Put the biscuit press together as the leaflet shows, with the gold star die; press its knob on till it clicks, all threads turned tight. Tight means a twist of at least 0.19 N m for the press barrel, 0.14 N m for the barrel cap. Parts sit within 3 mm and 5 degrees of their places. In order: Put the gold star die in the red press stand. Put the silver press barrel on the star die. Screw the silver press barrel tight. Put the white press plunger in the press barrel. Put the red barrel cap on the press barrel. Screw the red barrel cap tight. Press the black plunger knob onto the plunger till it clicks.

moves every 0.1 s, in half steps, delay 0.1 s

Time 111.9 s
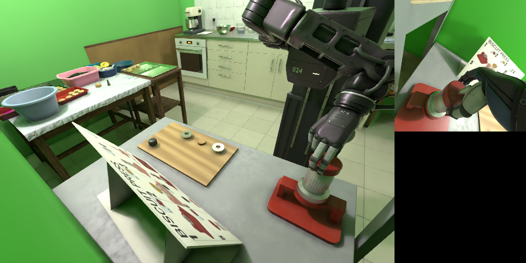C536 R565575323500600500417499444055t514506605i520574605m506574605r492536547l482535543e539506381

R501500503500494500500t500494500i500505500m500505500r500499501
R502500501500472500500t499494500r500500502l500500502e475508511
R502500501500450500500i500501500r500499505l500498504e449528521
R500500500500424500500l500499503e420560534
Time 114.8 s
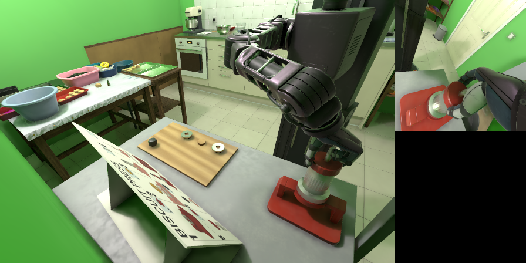C536 R565575324500600500600500498053t513507605i520572606m506574605r492534552l483533547e527528384

R500500500499584502500
R500500500499598502500m499493499r500500498l500500498
R500500500500604500500
R500500500499598497500
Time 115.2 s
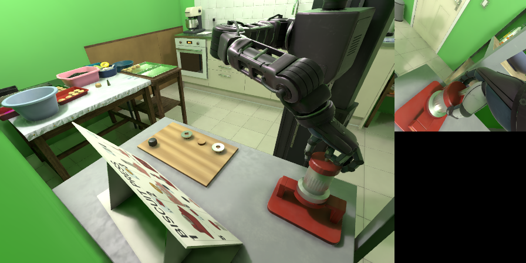C536 R565575323499600500578501438053t513507605i521573606m506574605r492533549l482533544e517519394

R500500500498588499500t500515498r499501498l500501499
R499500502500576500500e533410498
R501500503502574501500e521458496
R499500502502582501500e500516493
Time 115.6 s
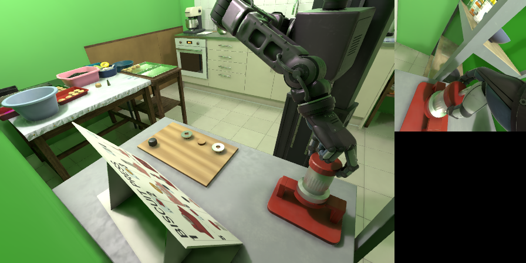C536 R565575324500600500541500409053t513508605i521573606m505574605r491534548l482534543e520505395

R500500500499592502500e493556484
R498500499499600502500t500513499i499490499m500491499r500501499l500501500e501586470
R498500499499604502500e521578459
R499500502500608500500e551534448
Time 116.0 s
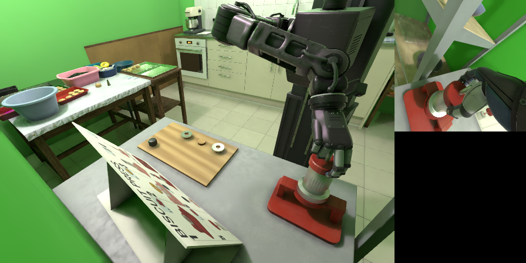C536 R565575323501600500471500404053t514507605i521573605m506574605r491535547l482535543e521517390

R501500503502604501500e578458448
R499500502501588503500e591424455
R498498503501568503500t499510499i499494500m500495499r500501500e581430468
R498498503499542502500t500503500i500498500m500499500r500501500
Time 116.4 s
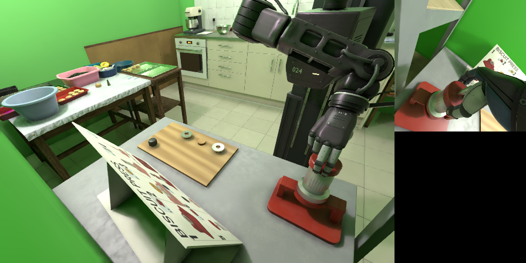C536 R565575323500600500425500434053t514507605i521572605m506573605r491535547l482535543e533510383

R498498503500518500500t500499500i500502500m500502500r500499500
Rt500497500i500504500m500504500r500499500
R500500504501494498500t500495500i500506500m500506500
R502500501500474500500t499494500i499506500m500504500r500499503l500499503e478506510
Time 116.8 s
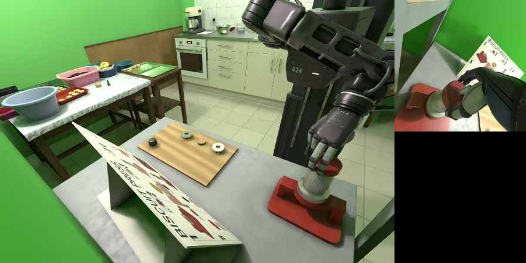C536 R565575324500600500417500443061t514503605i521576605m506577605r492535547l482535543e538506381

R503500499500450500500t498495500i499503500m499502500e450524522
R502500501500422500500t499498500r500499506l501498503e419560536
R501500503501404498500t499500500l501499504e405582549
R499500502498396499500e412576556
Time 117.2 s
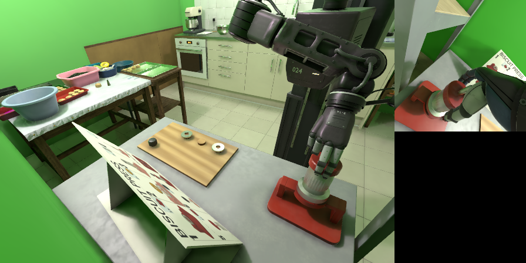C536 R565575324500600501452501413068t513499605i520580605m505579605r492533553l482533547e525516387

R499500502498396499500r500500502
R502500501498392499500l500500501
R502498501500392500500r500500501l500500501
R501498498498396499500r500500501
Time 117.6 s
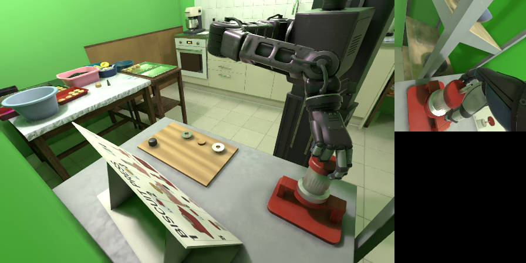C536 R565576324499600501512501401068t513499605i520580605m505579605r492533555l482533549e516521394

R501498498499398497500
R502498497499398497500
R504498498499398497500
R504500498500396500500e537544464
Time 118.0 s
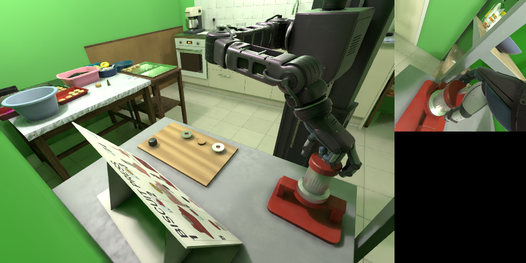C536 R565575324500600500572500431068t513499605i520580605m505579605r492533555l482533550e514527396

R503500499500396500500t500505500i500494500m500495500e551512451
R504500500498408499500e554480446
R504500500498424499500t500505500i500494500m500495500e553474452
R502496501499454502500t500505500i500494500m500495500
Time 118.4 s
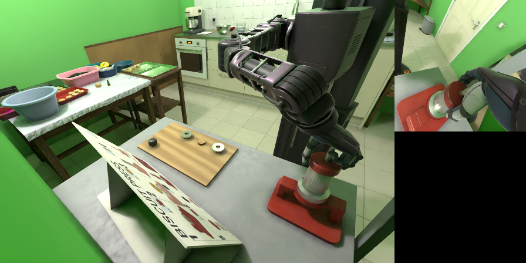C536 R565576323501600500600499494059t513503605i520574605m505575605r492533555l482533550e525530386

R502496501499478502500t500505500i500499500m500499500
Rt500501500i499499500
R499500502t500506500i499497500m500497500r500500499e500494500
R500500500500502500500t500512499i499493500m500493499r500500498l500500498
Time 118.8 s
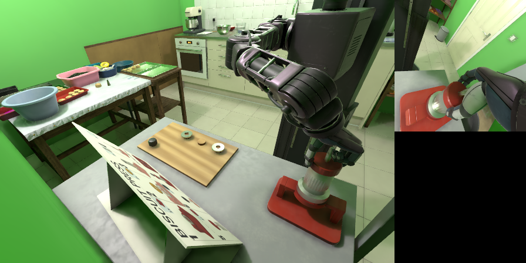C536 R565575324500600500600500504057t513505605i520574605m505575605r492533555l482533550e528528384

Rt500515499i500490500m500491499r500500497l501500498
hold
Rt500515499i499489500m500490499r500500498l501500498
Ri499490500r500500498
Rr500500498l500500498
R499500502499502502500r500500498l500500498
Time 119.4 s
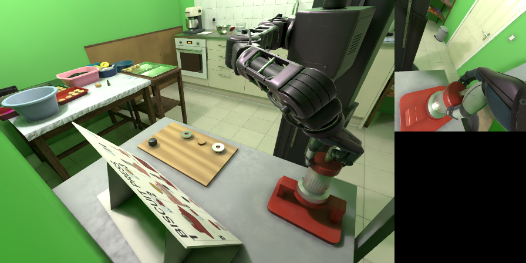C536 R565575323501600500600499503054t513506604i521572605m505573605r492533551l483533547e527528384

R500500500499520502500
R500500500502542501500t499516499r500500498l500500498
R499500502502572501500e447500543
R499500502500592500500e441494554
